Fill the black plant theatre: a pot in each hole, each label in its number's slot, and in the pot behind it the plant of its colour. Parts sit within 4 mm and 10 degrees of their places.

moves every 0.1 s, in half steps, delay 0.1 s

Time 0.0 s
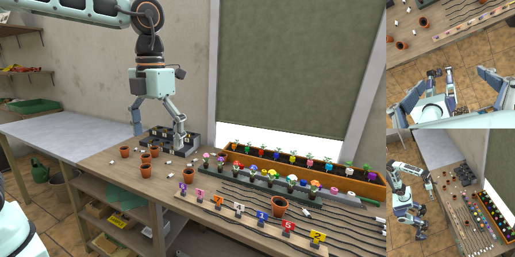C521 R475551357500600500580500440138e391477330

hold
R500496500
R500484500e500484500
R500468500e500466500
R500456500e500458500
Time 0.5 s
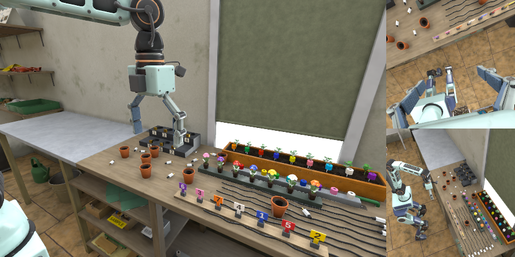C521 R475547357500600500580500440138e391474330

R500450500e500458500
R500450500e500458500
R500458500e500458500
R500460500e500458500
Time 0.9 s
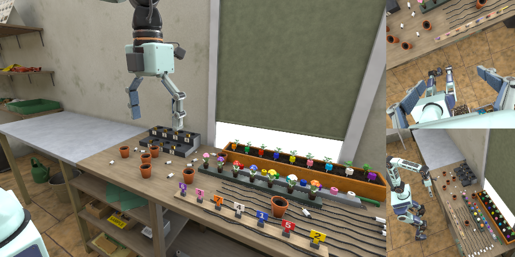C521 R475537357500600500580500440138e391464329

R500460500e500458500
R500458500e500458500
R500460500e500458500
R500464500e500458500
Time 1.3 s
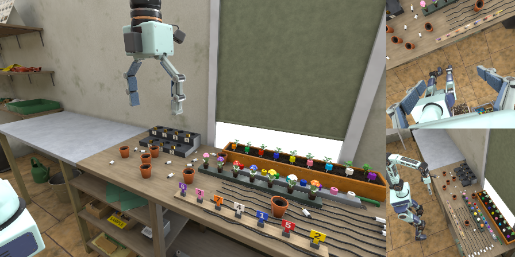C521 R475528357500600500580500440138e391455329

R500472500e500458500
R500486500e500476500
hold
hold
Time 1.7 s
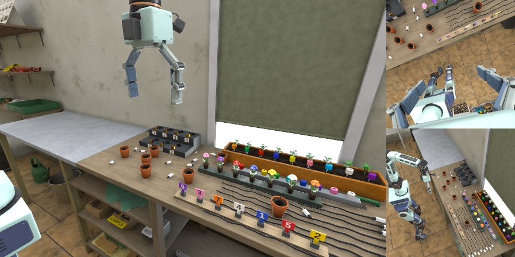C521 R475524357500600499580500440138e391450330

hold
hold
R500498500
B505498502
B516493507
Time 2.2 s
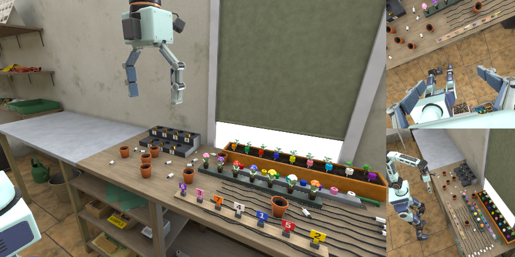C521 R475524357500600500580500440138e392450330

B530486513
B541481518
B549478522
B552477523
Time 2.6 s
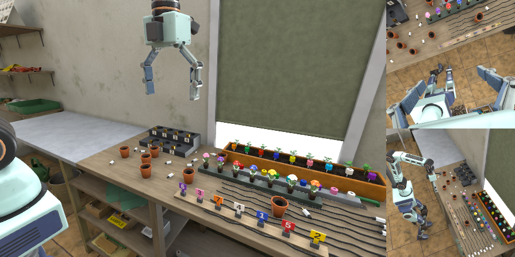C521 R489524372500600500583500444138e407450339

B549478522
B542481519
B531486514
B517492508
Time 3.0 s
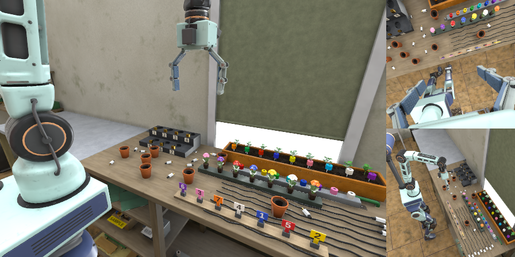C521 R504524389500600499586500449138e424450352

hold
hold
hold
hold
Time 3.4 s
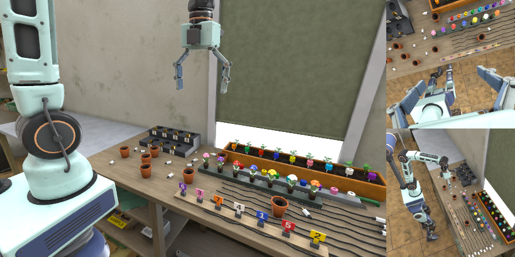C521 R504524389500600500586500450138e424450352

hold
hold
R507508498500500500460
R518520496500500500460
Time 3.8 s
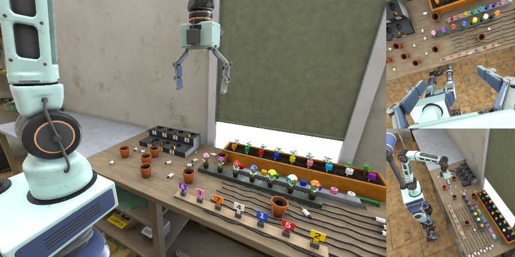C521 R505524389500600500586500450138e424450352

R535540492501500499460
R551556488506500497460
R563568486510500496460
R568574485513500493472
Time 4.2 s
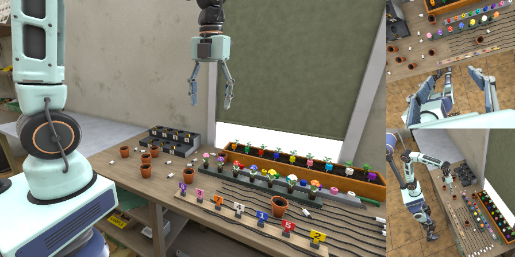C521 R515536387501600503586500450085e431451358

R571578485513500490500
R571578485513500490500
R572578484514500491500
R572578484514500491500
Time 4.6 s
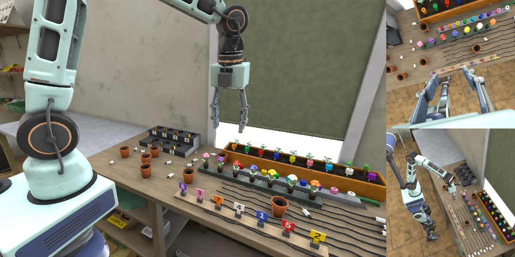C521 R531553383507599513586501450071e443455363

R572576484511500491500
R572576486511500491500
R572578486513500490500
R572578484514500491500
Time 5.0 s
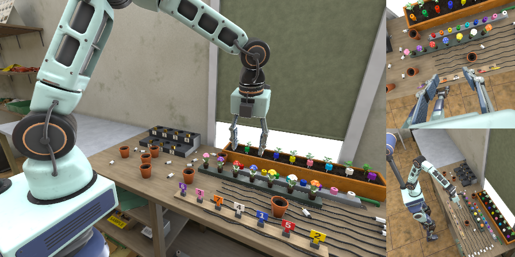C521 R546571380512597522587500450071e459463365

R573576485514500491500
R573578485513500490500
R572580486513500490500
R569578486514500491500
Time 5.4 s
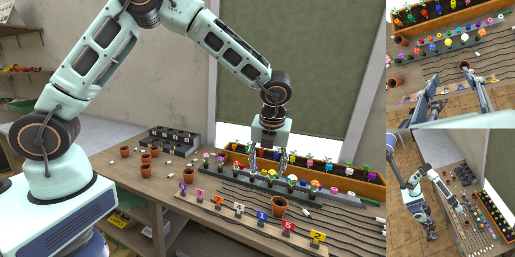C521 R562588376517594531587501450071e476474361

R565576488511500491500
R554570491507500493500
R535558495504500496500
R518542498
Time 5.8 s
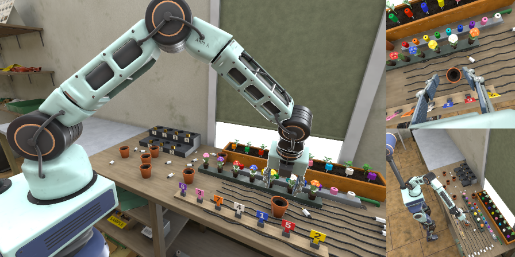C521 R573603373520591536587501451071e487485357

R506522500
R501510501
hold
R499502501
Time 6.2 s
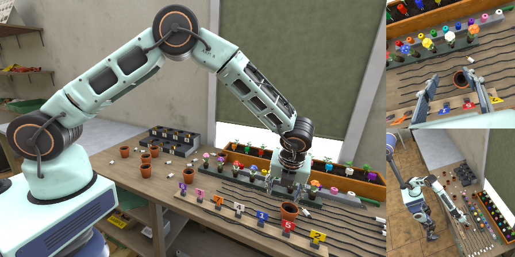C521 R574607373521591536587500450071e490490356

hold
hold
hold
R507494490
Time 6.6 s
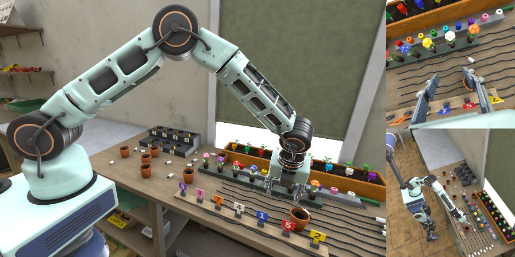C521 R574607373521591536587500450071e490489356

R515488476
R525484457
R532484447
R525502457
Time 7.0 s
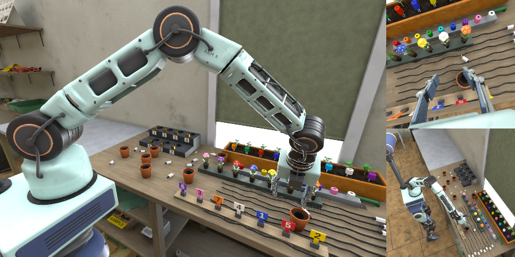C521 R578605367521591536587500450071e491490353

R514520477
R506522494
R501512499
R500504500
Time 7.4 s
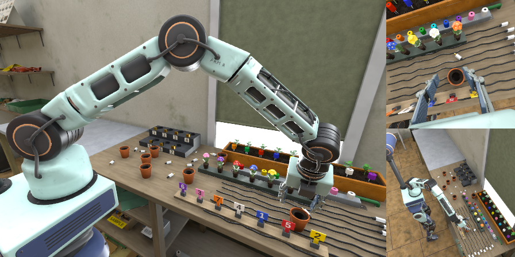C521 R581608362520591537587500451071e494495350

hold
hold
R504506493
R510514487
R510528487e513524498
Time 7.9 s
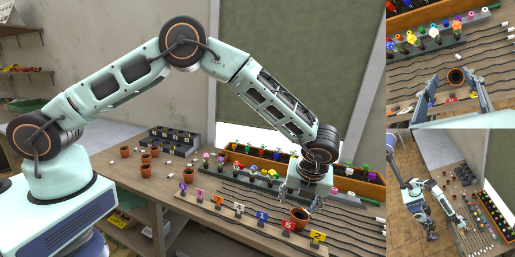C521 R581609362521591536587500450071e494496350

R504540493
R501538499
R501528499
R500514500
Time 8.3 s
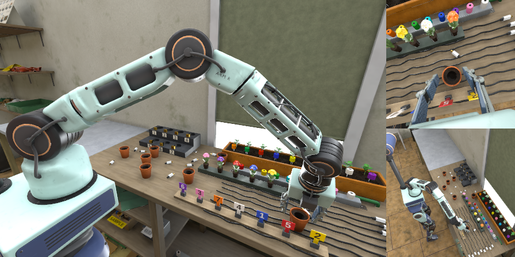C521 R582616360520591537587500451071e498502349

R500506500
R500502500
hold
R500500500500500500477
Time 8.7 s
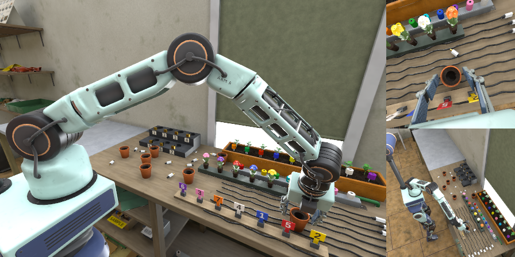C521 R582618360521591536587500450071e498502349

hold
hold
hold
hold
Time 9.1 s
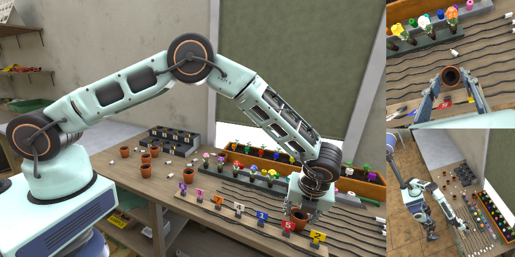C521 R582618360521591537587500450052e498502348

hold
R499498501
R499488501
R499472501
R496446507
R490424519
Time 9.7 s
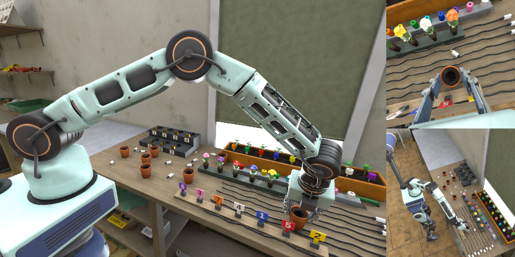C521 R582614360521591536587500450052e496498349

R479416536
R467420554
R460434573
R454448584
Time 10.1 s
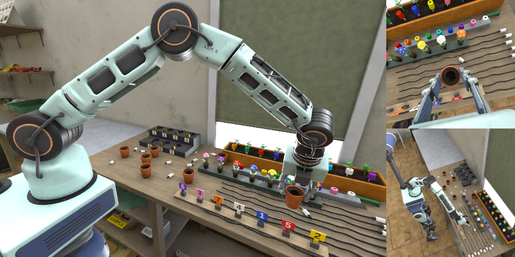C521 R577596370521591536587500450052e486484356

R450464588e455456546
R449474590e457464544
R447482594e460470542
R446490595e461474540
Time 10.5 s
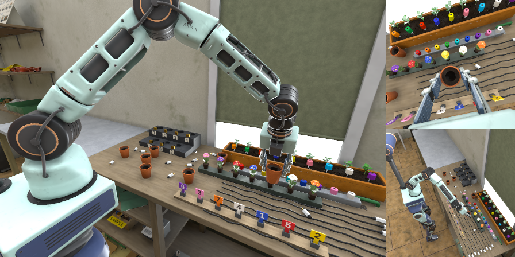C521 R567589387521591536587500450052e479477363

R447496594501500501500
R446498595
R447498594
R446500595
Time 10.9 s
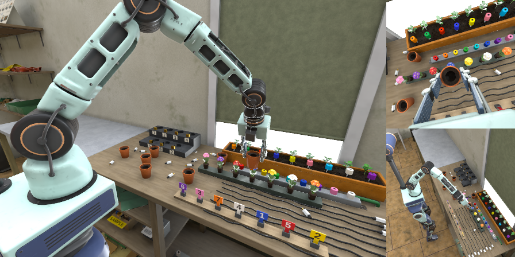C521 R554588411521591537587500450052e469471374

R447500594
R447500594
R447498594
R446500595
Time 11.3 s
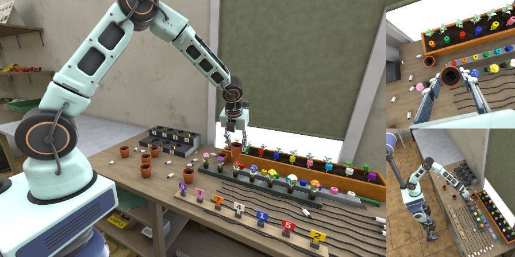C521 R543588432521591537587500450052e462470382

R446500595
R446500595e462508553
R447500594e461512554
R447498594e464514549
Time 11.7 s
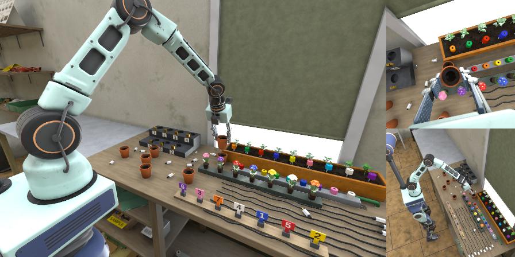C521 R533588450521591537587500450052e456471391

R447498594
R447498594
R446500595
R446500595
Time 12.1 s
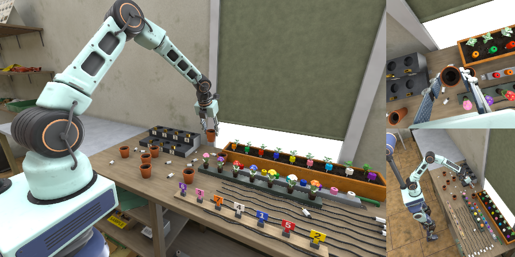C521 R521588471521591537587500450052e448475402

R447500594
R449498595
R446500595
R447502594
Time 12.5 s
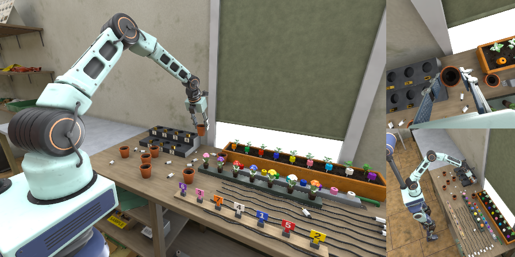C521 R508588495521591536587500450052e438484415

R450508588
R459514577
R471522553
R485526527
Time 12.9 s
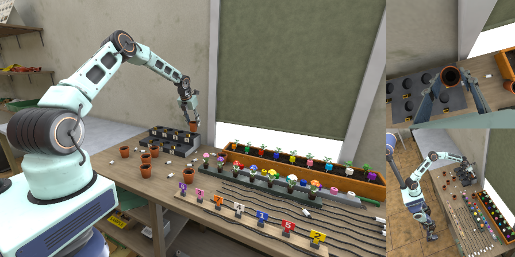C521 R498590514521591536587500450052e433494423

R496520510
R500508503
hold
R500500497
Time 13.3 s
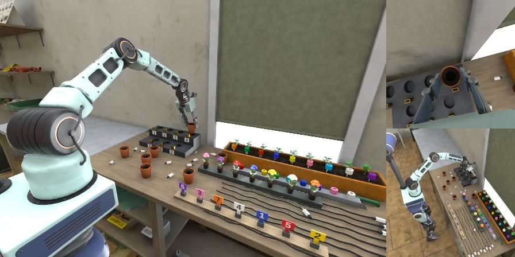C521 R497594516521590537587500450052e434496424

hold
hold
R500508503
R500518503
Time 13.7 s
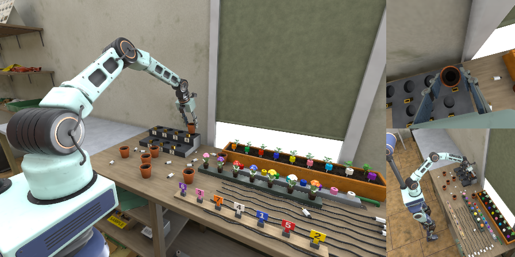C521 R497594516521590537587500450052e434497424

R501526501
R501524501
R500522500
R500518500e496512507
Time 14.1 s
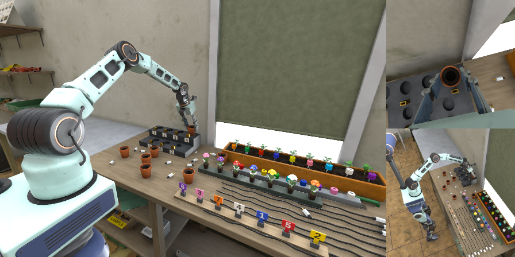C521 R497600516521590537587500450052e435499426

R500512500
hold
hold
hold
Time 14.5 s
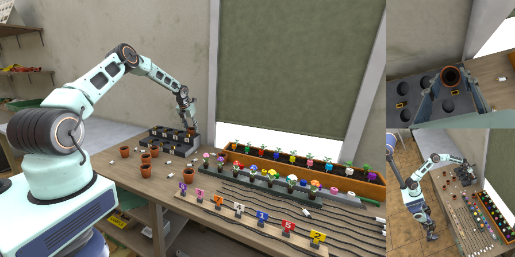C521 R497602516521590537587500450052e434501426

hold
R500502500499500501519
hold
hold
hold
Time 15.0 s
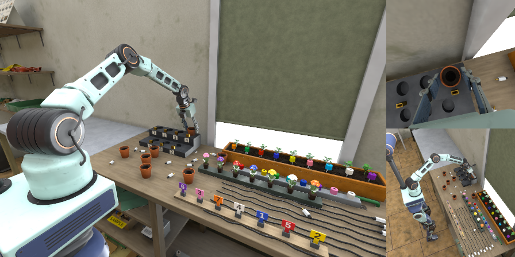C521 R497602516521591536587500450066e434501427

hold
hold
R500494500
R500480500
R493466493
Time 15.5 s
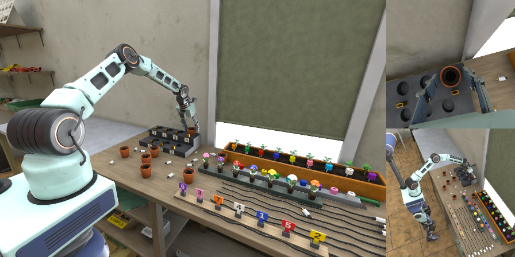C521 R497600516521591536587500450071e434500426

R479454485
R456460471501500499500
R432478456
R416500446501500499500
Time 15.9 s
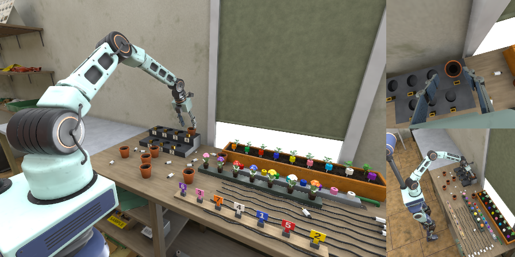C521 R488592510521590538587500450071e426488420

R412512442501500499500
R409520439
R409524439500500500500
R410526440501500499500
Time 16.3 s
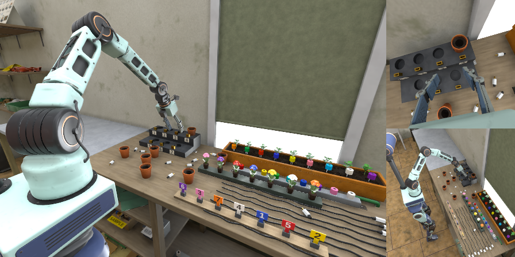C521 R468596497522589539587500450071e416477412

R410526440
R416528443500500500500
R423534447500500500500
R439536460500500500500
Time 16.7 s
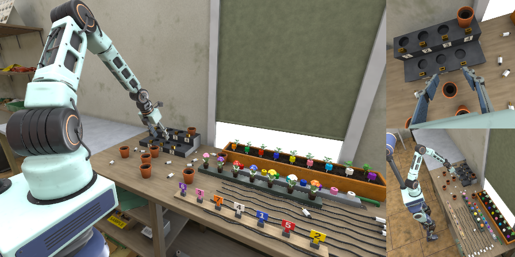C521 R449602484523588541587500450071e407472406

R463536475
R486530489
R497520497
hold
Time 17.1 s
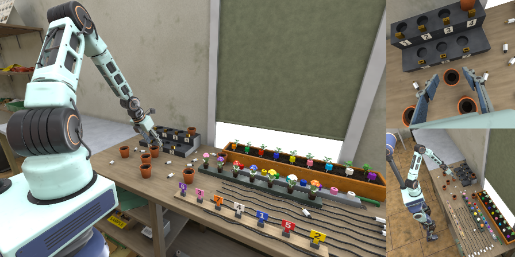C521 R444609481523588541587500450071e406473408

R499500501
hold
R500500500
hold
R500506500
R499518501
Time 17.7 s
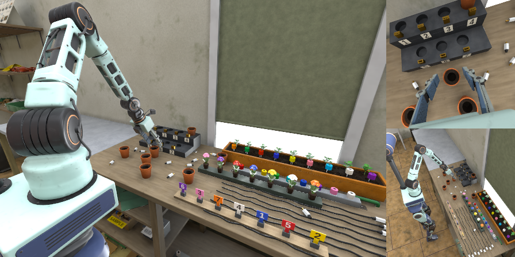C521 R444609481523588541587500451071e407474408

R497530503
R499538501
R500530500
R500516500
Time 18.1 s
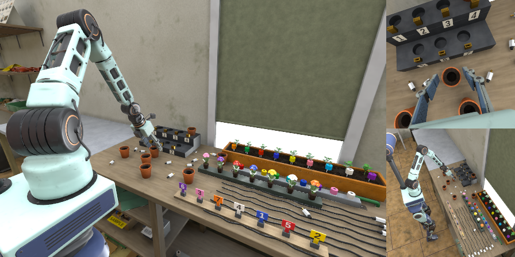C521 R444616481523588540587500450071e409478413

R500506500
hold
hold
hold
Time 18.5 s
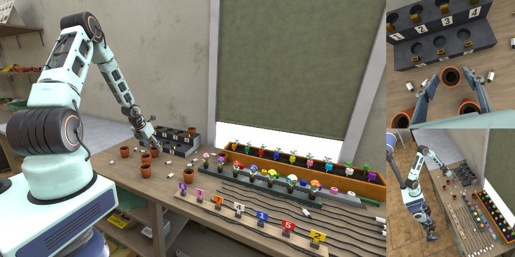C521 R444617481523588541587500451071e410478413

R500500500500500500477
hold
hold
hold
hold
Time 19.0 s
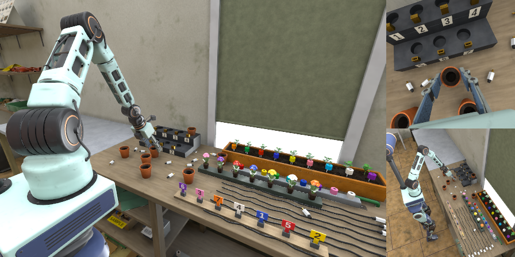C521 R444617481523588541587500451051e410478413

hold
R500492500
R500480500
R500460508
R505438521
